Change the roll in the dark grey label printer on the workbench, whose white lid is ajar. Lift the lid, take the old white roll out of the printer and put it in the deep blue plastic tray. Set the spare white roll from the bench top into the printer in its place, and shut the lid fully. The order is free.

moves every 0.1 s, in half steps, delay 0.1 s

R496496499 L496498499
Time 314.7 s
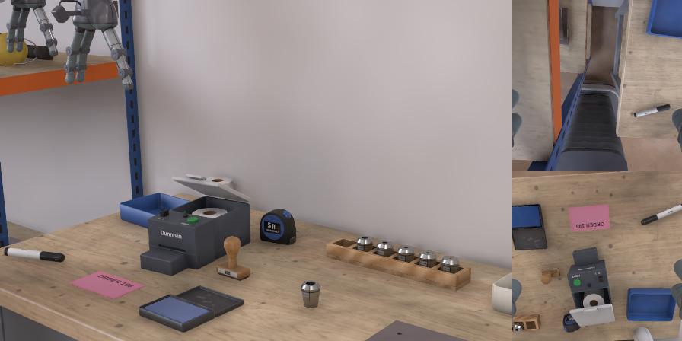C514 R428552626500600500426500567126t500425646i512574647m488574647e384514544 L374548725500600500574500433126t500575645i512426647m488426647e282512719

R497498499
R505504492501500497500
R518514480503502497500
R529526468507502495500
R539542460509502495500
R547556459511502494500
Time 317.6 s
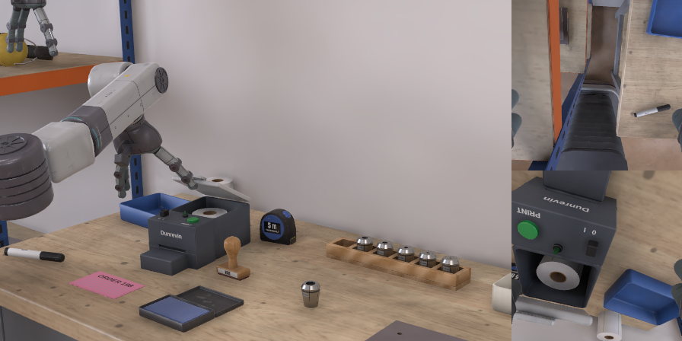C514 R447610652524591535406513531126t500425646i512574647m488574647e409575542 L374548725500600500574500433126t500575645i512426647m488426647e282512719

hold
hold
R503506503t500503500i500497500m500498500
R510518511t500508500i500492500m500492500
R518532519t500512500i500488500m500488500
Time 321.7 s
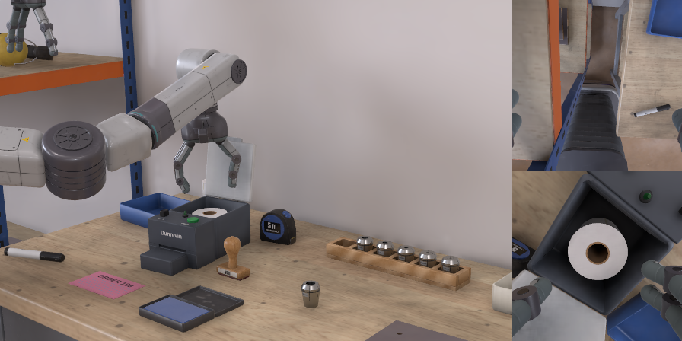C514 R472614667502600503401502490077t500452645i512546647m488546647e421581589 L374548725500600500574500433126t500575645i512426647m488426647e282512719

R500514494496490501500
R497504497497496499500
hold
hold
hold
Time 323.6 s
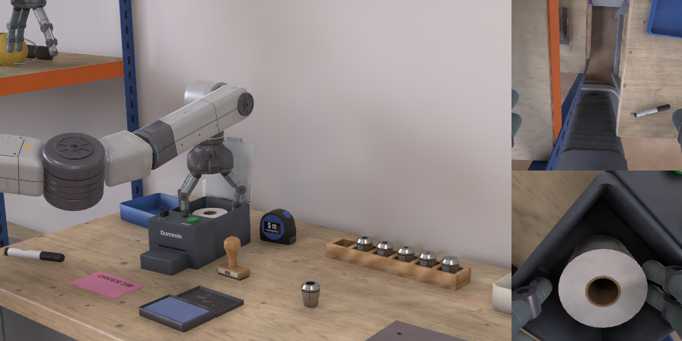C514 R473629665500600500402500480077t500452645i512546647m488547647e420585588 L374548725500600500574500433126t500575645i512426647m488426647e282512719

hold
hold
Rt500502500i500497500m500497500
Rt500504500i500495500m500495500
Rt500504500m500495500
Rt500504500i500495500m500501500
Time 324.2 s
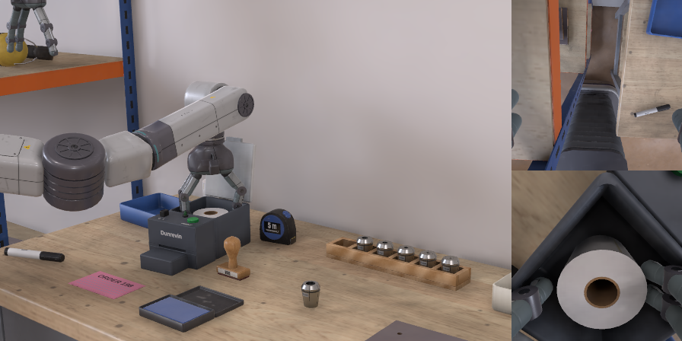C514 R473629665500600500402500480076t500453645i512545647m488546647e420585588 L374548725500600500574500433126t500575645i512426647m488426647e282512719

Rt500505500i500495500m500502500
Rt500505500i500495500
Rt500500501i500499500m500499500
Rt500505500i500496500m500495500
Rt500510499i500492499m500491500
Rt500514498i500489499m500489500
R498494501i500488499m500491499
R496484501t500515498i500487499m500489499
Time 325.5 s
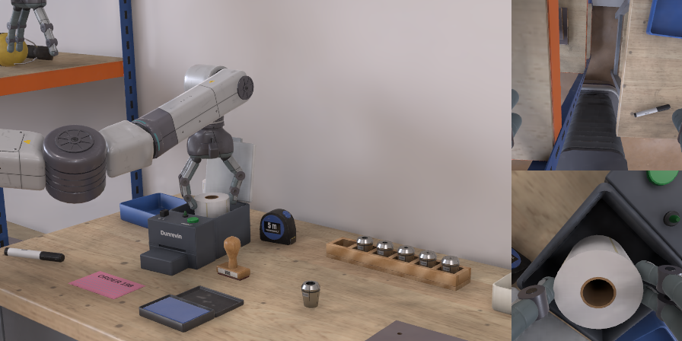C514 R474621665500600500402500480065t500459646i512540647m488542647e421581590 L374548725500600500574500433126t500575645i512426647m488426647e282512719

R460432519500512500500
R439456531500518500500e500482513
R420478542500524500500e500478506
R409488548500530500500e499480509
R413494549500532500500e499490522
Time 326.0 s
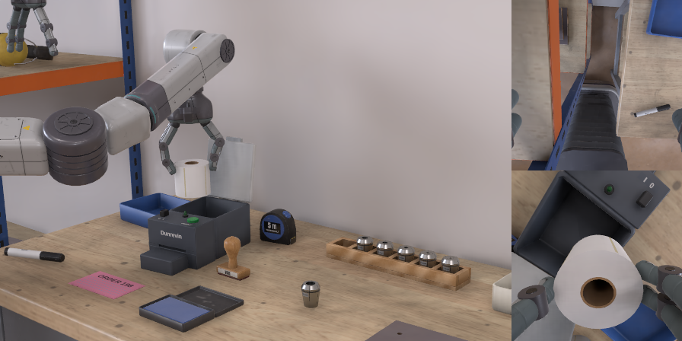C514 R461604672500600500400500494065t500459646i512540647m488542647e421574592 L374548725500600500574500433126t500575645i512426647m488426647e282512719

R426496548500534500500e498490529
R453498545501534502500e497486533
R473496544501536502500
R485502546500532500500
R487508552502526499500
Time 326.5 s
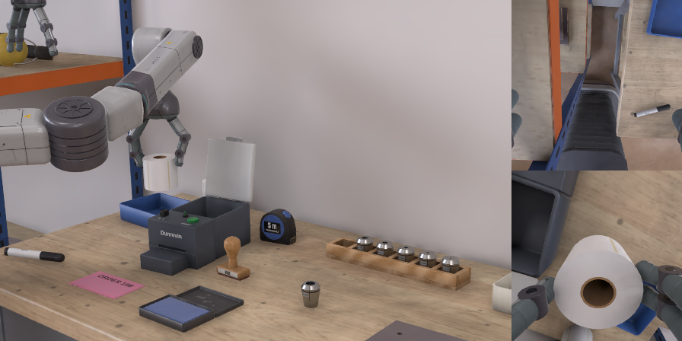C514 R446604685500600500403500526065t500459646i512540647m488542647e421571598 L374548725500600500574500433126t500575645i512426647m488426647e282512719

R487522564502518499500
R488534572500510500500
R487538575500504500500
R487536569
R490526548
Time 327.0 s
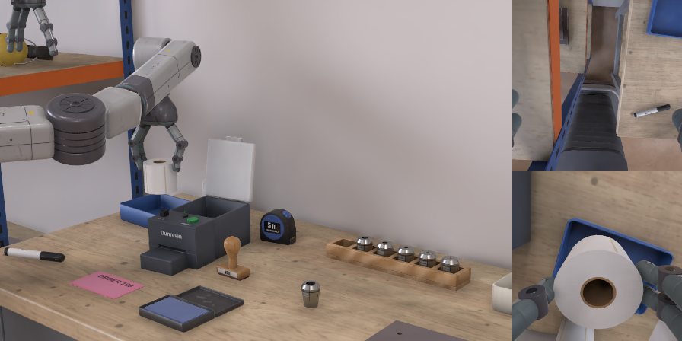C514 R443612703499600500408500540065t500459646i512540647m488542647e417572615 L374548725500600500574500433126t500575645i512426647m488426647e282512719

R494514530
R494502513
hold
hold
hold
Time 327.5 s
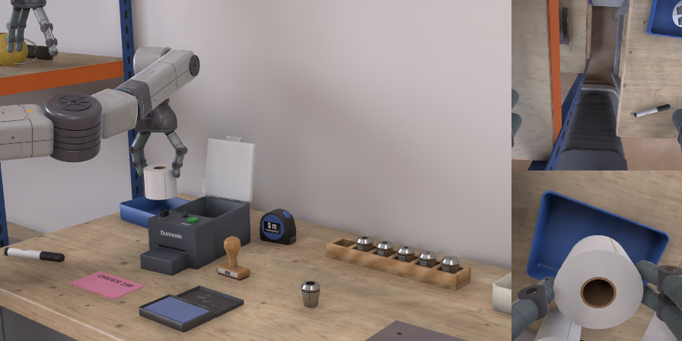C514 R442616711500600500408500540065t500459646i512540647m488542647e414573622 L374548725500600500574500433126t500575645i512426647m488426647e282511719

R497506499
R496520499
R496538499
R497550499
R497546499
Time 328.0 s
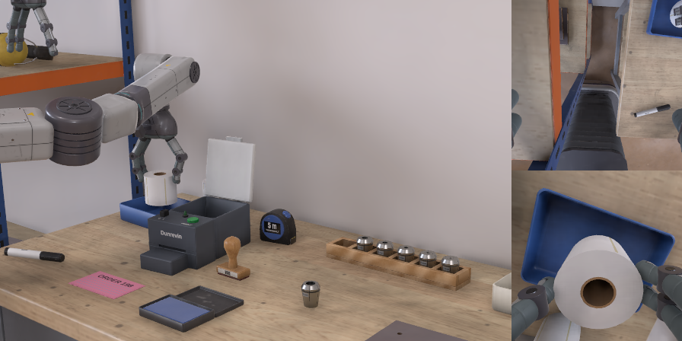C514 R442621711500600500408500540065t500459646i512540647m488542647e414575621 L374548725500600500574500433126t500575645i512426647m488426647e282512719

R497532499
R496518499
R496506499
hold
hold
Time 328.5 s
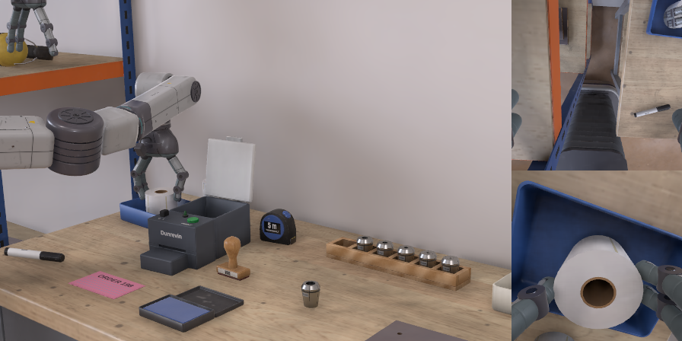C514 R442630711500600500408500540065t500459646i512540647m488542647e414579621 L374548725500600500574500433126t500575645i512426647m488426647e282512719

hold
R497498499t500507499i500494499m500495499
Rt500499500i500499500m500499500
Ri500501500m500501500
Rt500498500i500502500m500502500
Rt500498500i500502500m500502500
Rt500497500i500503500m500503500
Rt500493500i500507500m500506500
Rt500494500i500506500
Rt500496500m500503500
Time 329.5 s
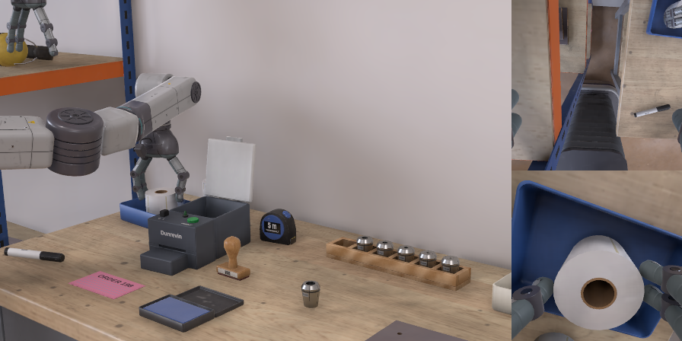C514 R442631711500600500408500540076t500453646i512546647m488547647e414579621 L374548725500600500574500433126t500575645i512426647m488426647e282512719

hold
R497490499
R497478499
R501464502501502497500
R505452507503504497500
R517450517509508495500
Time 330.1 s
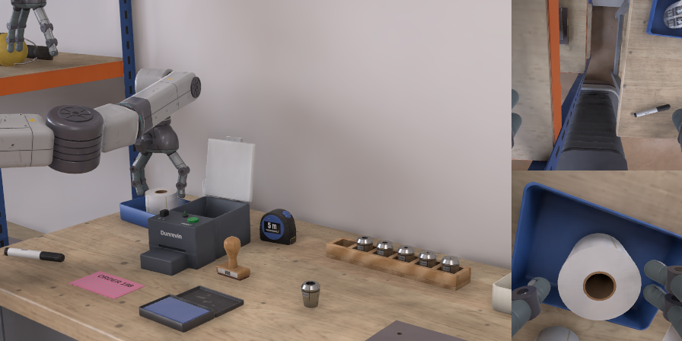C514 R443627711500600501409500541081t500451646i512548647m488549647e414578621 L374548725500600500574500433126t500575645i512426647m488426647e282512719

R534460530514512491500
R547478540519514487500
R556492550524518485500
R562498554526520484500
R563500556527520481500
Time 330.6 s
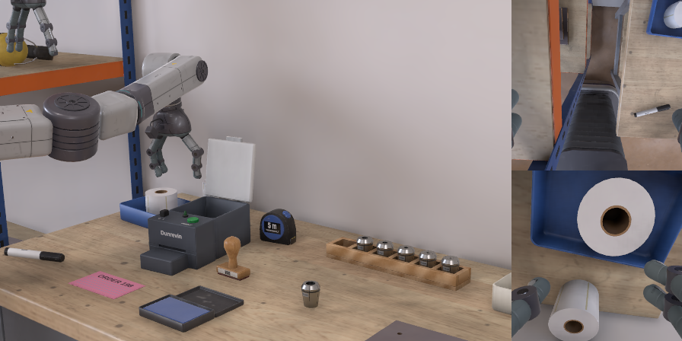C514 R454619721510598514414502551081t500451646i512548647m488549647e412573625 L374548725500600500574500433126t500575645i512426647m488426647e282512719

R559502551525520482500
R553502547524518483500
R543500537520514486500
R526498525514510491500
R513498512
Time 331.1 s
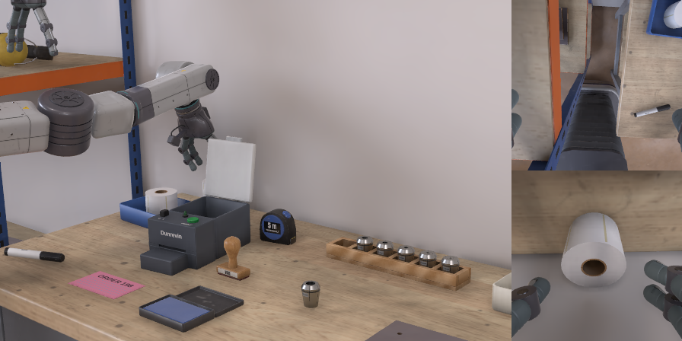C514 R470620735527591532424500565081t500451646i512548647m488549647e407573634 L374548725500600500574500433126t500575645i512426647m488426647e282512719

R501496504503502497500
R495496498
hold
hold
hold
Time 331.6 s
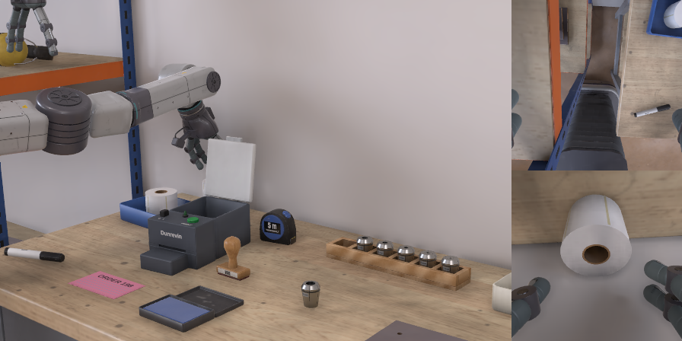C514 R473620736530589534426500567081t500451646i512548647m488549647e406573635 L374548725500600500574500433126t500575645i512426647m488426647e282512719

hold
R493496498
hold
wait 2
R496504495
R496514495
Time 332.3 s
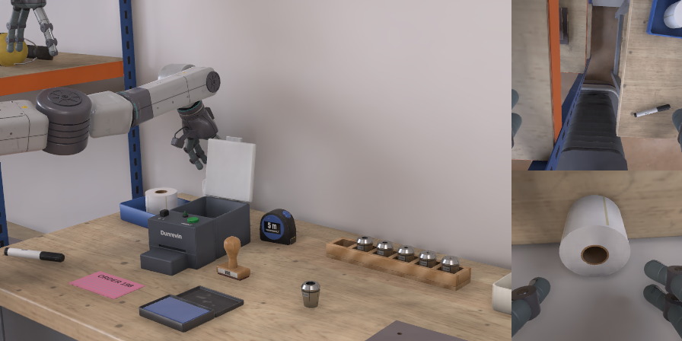C514 R473621737530589534426500567081t500451646i512548647m488549647e406573635 L374548725500600500574500433126t500575645i512426647m488426647e282512719

R496526495
R496534495
R497536497
R495532498
R493520498
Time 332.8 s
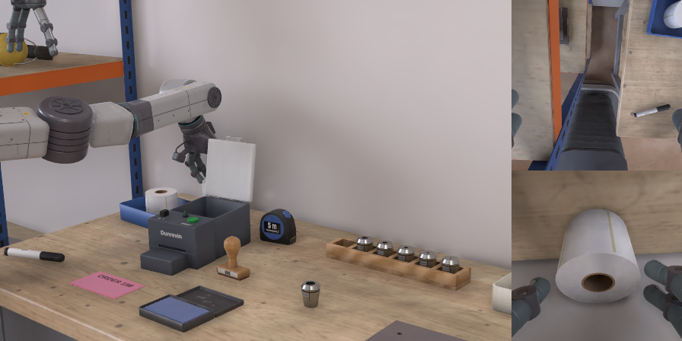C514 R473630736530589534426500567081t500451646i512548647m488549647e406577635 L374548725500600500574500433126t500575645i512426647m488426647e282512719

R495510498
hold
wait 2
Rt500506500i500495500m500495500
hold
Rm500495500
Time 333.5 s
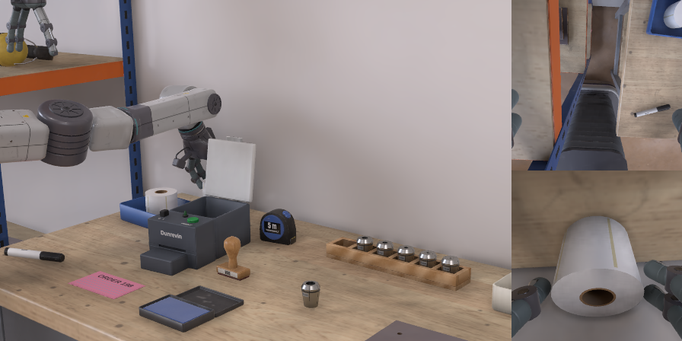C514 R473632736530589534426500567080t500451646i512548647m488548647e406578635 L374548725500600500574500433126t500575645i512426647m488426647e282512719

Ri500495500m500495500
Ri500495500m500495500
Rt500504500i500495500m500495500
Ri500501500m500495500
Rt500500499i500500499m500499500
Rt500505500i500496500m500496500
Rt500510499i500491499m500492499
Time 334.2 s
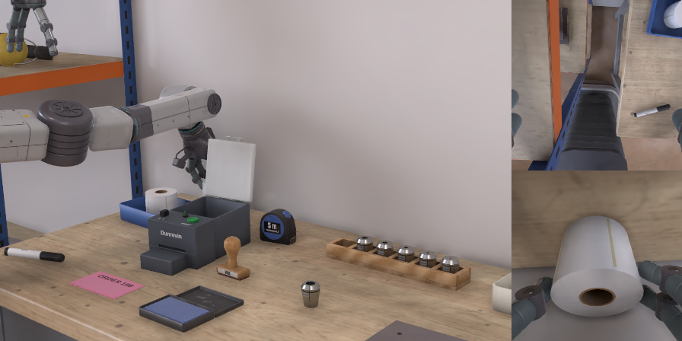C514 R473632736530589534426500567068t500456645i512542646m488541647e406578635 L374548725500600500574500433126t500575645i512426647m488426647e282512719

Rt500515498i500489499m500489498
Rm500490499
R494492496t500515498i500488499m500488499
R491484493
R486468486
R478448476500498500500
R467432463500496500500
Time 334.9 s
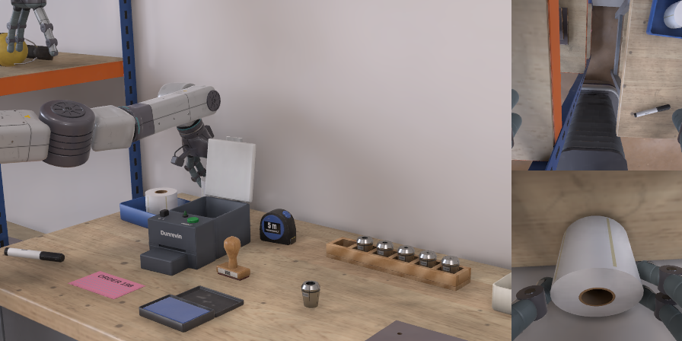C514 R472630735531589534426500567065t500458645i512541646m488540647e408578632 L374548725500600500574500433126t500575645i512426647m488426647e282512719

R457424452500492500500
R453430441500486500500
R453440430500480500500
R457456422501474502500
R456468416501466502500
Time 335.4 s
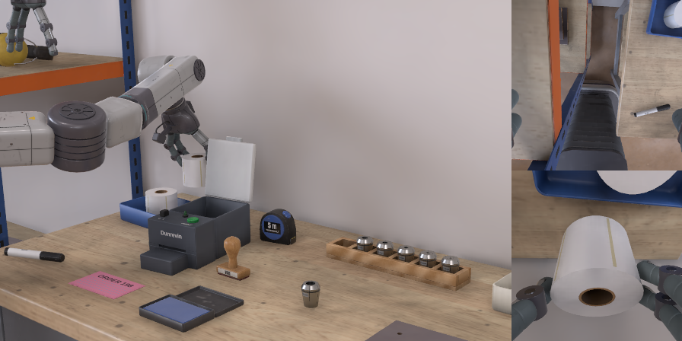C514 R461613721528589537419501559065t500458645i512541646m488540647e418575610 L374548725500600500574500433126t500575645i512426647m488426647e282512719

R459476411498462501500
R460478413498462501500
R468480412499464503500
R485482412501464502500
R509486414500466500500
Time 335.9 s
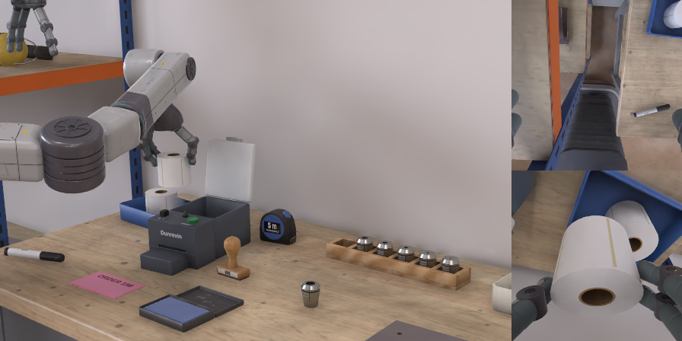C514 R451607698514589543405500530065t500458645i512541646m488540647e421577583 L374548725500600500574500433126t500575645i512426647m488426647e282512719

R533490416500470500500
R553494419500470500500
R562498426500472500500
R566498435500474500500
R563500445500474500500
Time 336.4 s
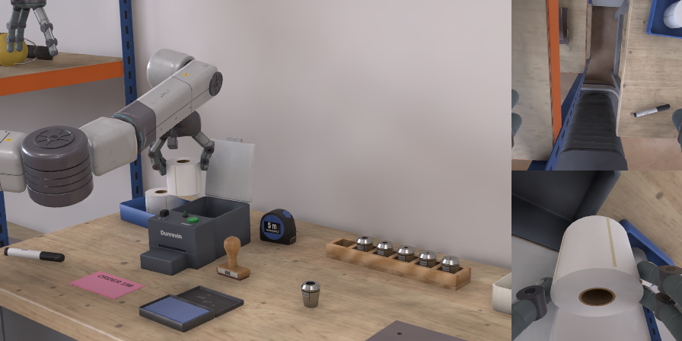C514 R459606677502589546400500504065t500458645i512541646m488540647e419577567 L374548725500600500574500433126t500575645i512426647m488426647e282512719

R548500461498478501500
R530498476500486500500
R514496486499492498500
R504496492499498498500
hold
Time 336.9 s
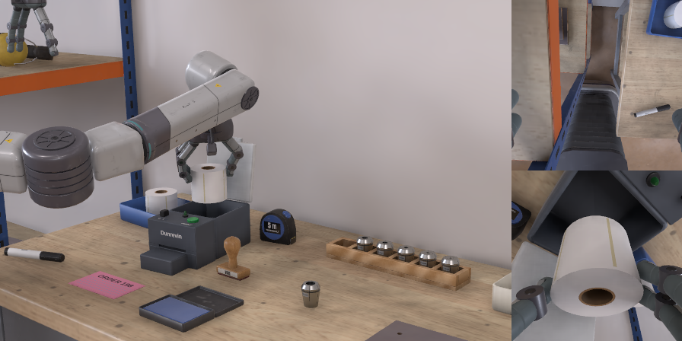C514 R472607665492589545401500484065t500458645i512541646m488540647e419578568 L374548725500600500574500433126t500575645i512426647m488426647e282512719

hold
hold
hold
R499496503
hold
hold
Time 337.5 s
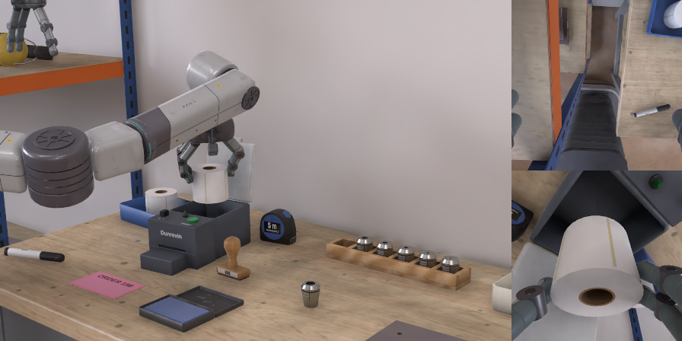C514 R473607665493589545401500484065t500458645i512541646m488540647e419578568 L374548725500600500574500433126t500575645i512426647m488426647e282512719

hold
R496506499497500499500
R496522501493500498500
R495544504489500498500
R495558504487500498500
R496564501489500498500
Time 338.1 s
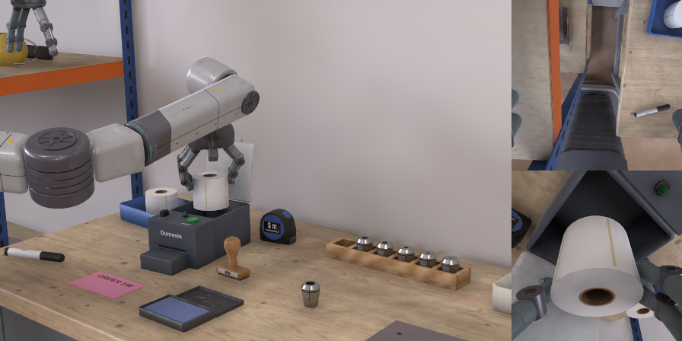C514 R473613666494591541401500484065t500458645i512541646m488540647e419579570 L374548725500600500574500433126t500575645i512426647m488426647e282512719

R498560501
R496548501497500499500
R495530504
R495516504
R497506503
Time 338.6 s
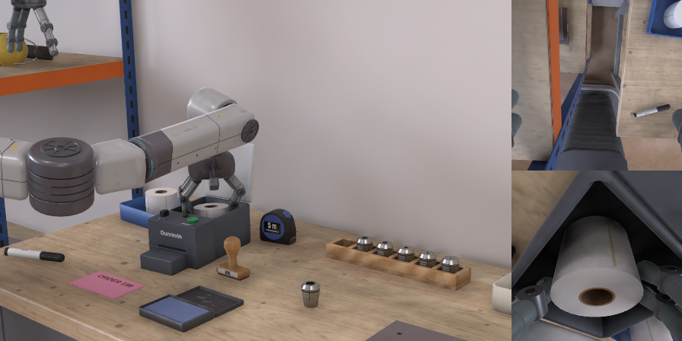C514 R473627667494593535401500484065t500458645i512541646m488540647e419583571 L374548725500600500574500433126t500575645i512426647m488426647e282512719

hold
R496496499
hold
hold
hold
hold
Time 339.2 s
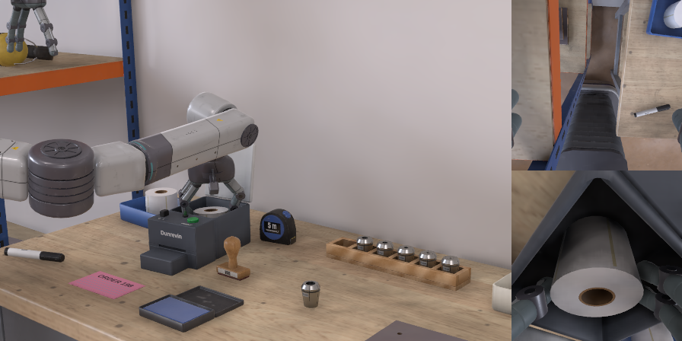C514 R473630667494593535401500484065t500458645i512541646m488540647e419583571 L374548725500600500574500433126t500575645i512426647m488426647e282512719

Rt500507500i500494500m500494500
Rt500499500i500499500m500499500
Ri500501500m500501500
Rt500499500i500502500m500502500
Rt500499500i500503500m500503500
Rt500498500i500503500m500503500
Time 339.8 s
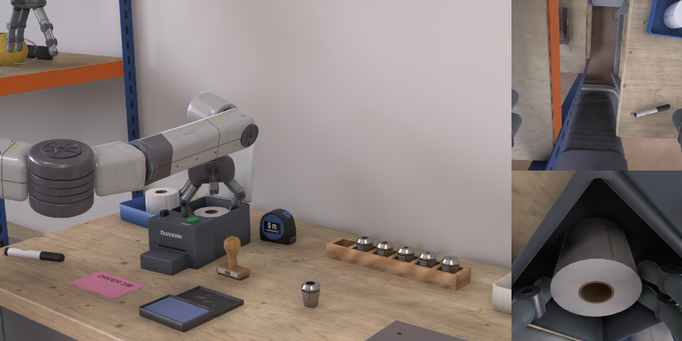C514 R473629667494593535401500484070t500456645i512543647m488541647e419583571 L374548725500600500574500433126t500575645i512426647m488426647e282512719

Rt500497500i500503500m500503500
hold
Rm500503500
hold
R497492499m500503500
R497484497
R498470494
R498452490499502498500
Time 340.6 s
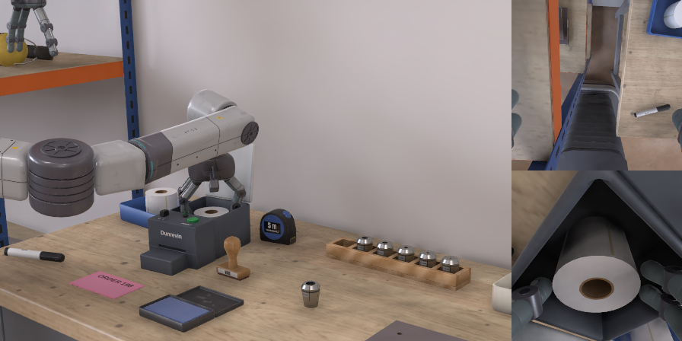C514 R473628667494593535401500484076t500453646i512545647m488545647e419583571 L374548725500600500574500433126t500575645i512426647m488426647e282512719

R499438492495506498500
R497434497490514497500
R498432505487520494500
R497430510482524492500
R497430514482526492500t500501500
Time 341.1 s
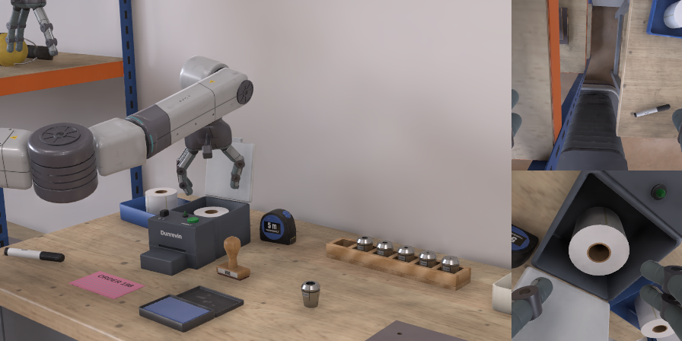C514 R473612666501596528400503496076t500453645i512545647m488546647e420577573 L374548725500600500574500433126t500575645i512426647m488426647e282512719

R500428517486528490500
R504434518492530495500e503464544
R510434522501532497500
R517438528508532497500
R519448534510530498500
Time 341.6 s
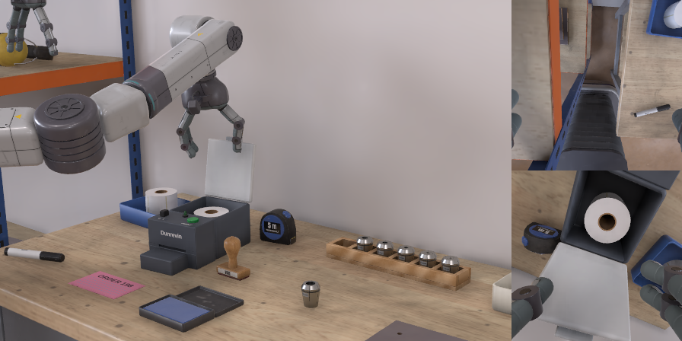C514 R476594671513597520403508524075t500454645i512545647m488546647e421568583 L374548725500600500574500433126t500575645i512426647m488426647e282511719

R527458544513532500500
R533474554513532502500
R534492558513528502500
R533508554513526502500
R525524540509520501500
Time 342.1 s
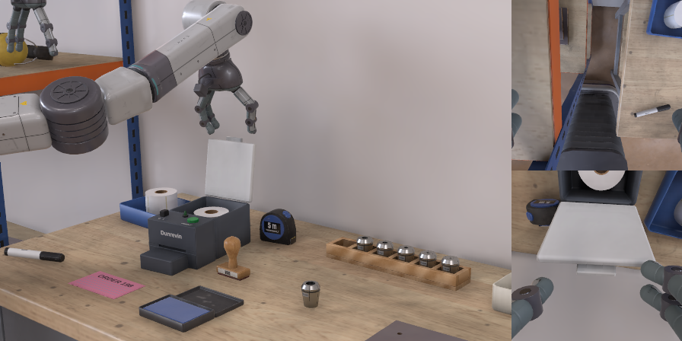C514 R485588685517595526414502551075t500454646i512545647m488546647e420563597 L374548725500600500574500433126t500575645i512426647m488426647e282512719

R515540522506510498500
R504542511503504497500
R499532503
R496516499
R496504499500500500500
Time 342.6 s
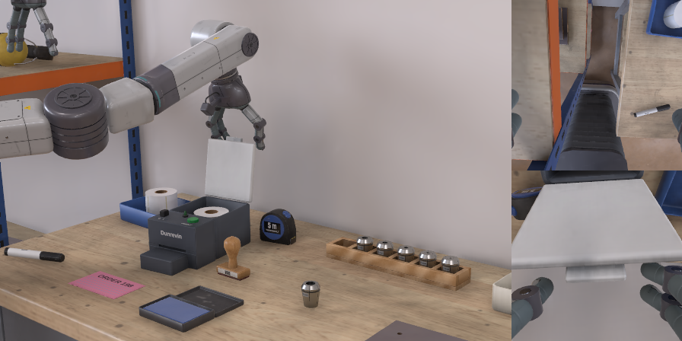C514 R489597690520594528418500557075t500454646i512545647m488546647e420567602 L374548725500600500574500433126t500575645i512426647m488426647e282511719

hold
hold
hold
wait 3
R495496498
hold
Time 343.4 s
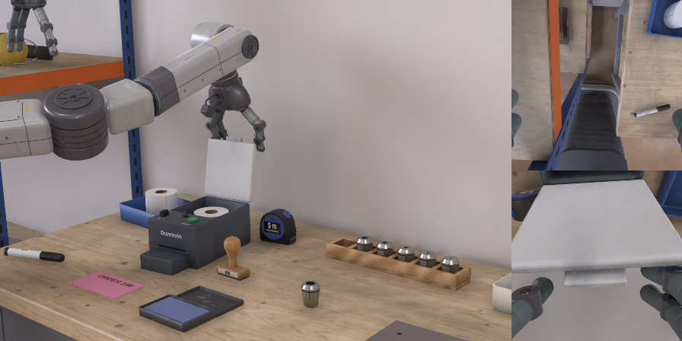C514 R489598690520594528418500557075t500454646i512545647m488546647e420567602 L374548725500600500574500433126t500575645i512426647m488426647e282511719

hold
hold
R490492491
R482490479
R470490460497500503500
R459490445493500505500
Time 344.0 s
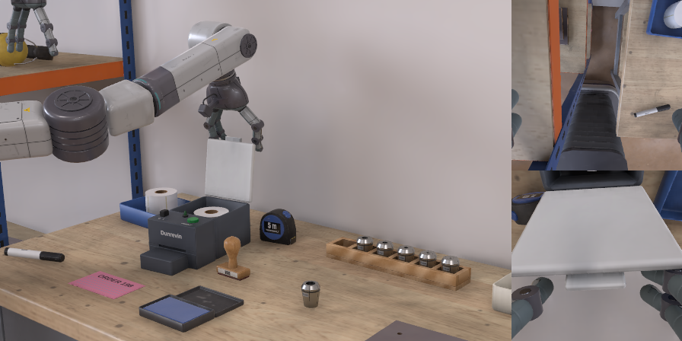C514 R487597688520594528418500557075t500454646i512545647m488546647e421568598 L374548725500600500574500433126t500575645i512426647m488426647e282511719

R453498436490500508500
R452510432486500509500
R454524438483500513500
R457536441481500513500
R462550448481498513500
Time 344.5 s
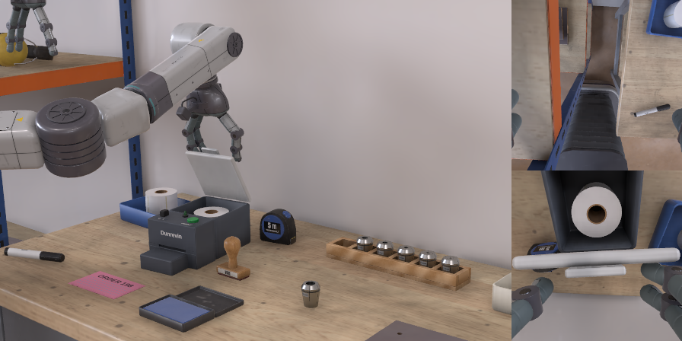C514 R476600671513597518418500558075t500454646i512545647m488546647e421570583 L374548725500600500574500433126t500575645i512426647m488426647e282511719

R467556457483498513500
R474554469485500512500
R484550478486500509500
R490536489489500506500
R492526495
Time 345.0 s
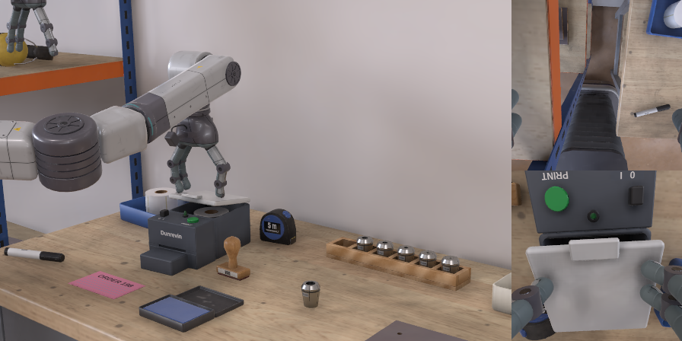C514 R468615660502600503418500557075t500454646i512545647m488546647e421574578 L374548725500600500574500433126t500575645i512426647m488426647e282512719

R494518496496500501500
R496516495
R497518497
hold
R499514498
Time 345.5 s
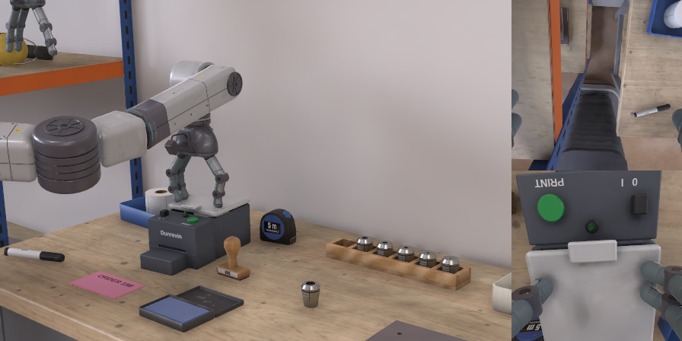C514 R467618659500600501418499557075t500453645i512545646m488546647e421576578 L374548725500600500574500433126t500575645i512426647m488426647e282512719

hold
R497514499497500499500i500501501m500499500
hold
R499512496
R499504496
R499492496i500502501
R496470495
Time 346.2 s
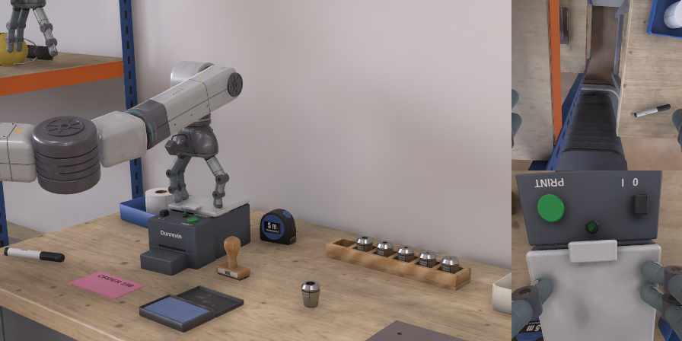C514 R467618659500600501418499557075t500453645i512545646m488546646e421576579 L374548725500600500574500433126t500575645i512426647m488426647e282512719

R491442493
R484426485i500499500
R478424474
R476426468
R475436467
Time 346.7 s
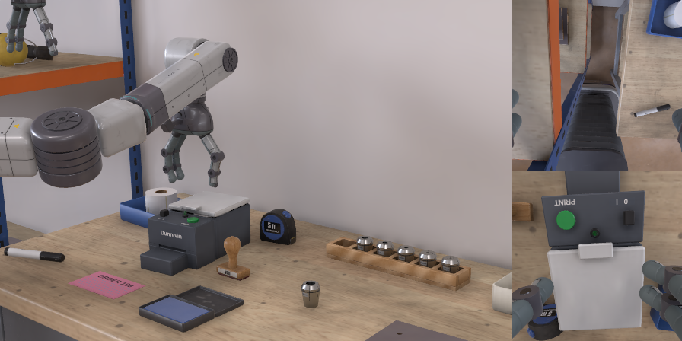C514 R465605656500600500418500557075t500454645i512546647m488545646e421572576 L374548725500600500574500433126t500575645i512426647m488426647e282511719

R480454473
R486470484
R491486493
hold
hold
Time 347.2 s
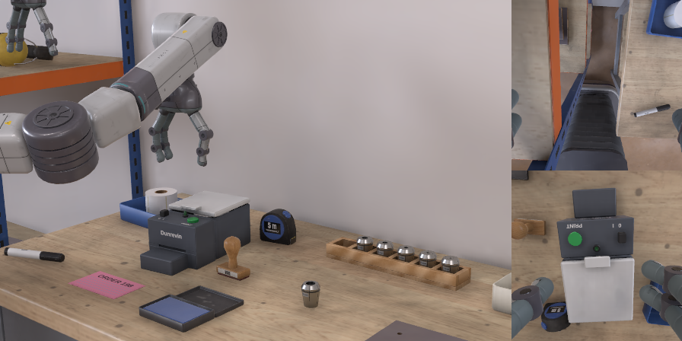C514 R461594650500600500418500557075t500454645i512546647m488545646e420569572 L374548725500600500574500433126t500575645i512426647m488426647e282512719

hold
hold
hold
hold
R496498501
